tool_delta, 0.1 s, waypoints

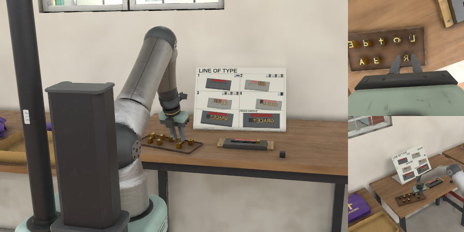R 5 556 1645, 18 94 29, 86 0 -52, 28. Base. Camera 608, -1 27 96, 100 3 0

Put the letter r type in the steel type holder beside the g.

R495500514500500499500 B501500500
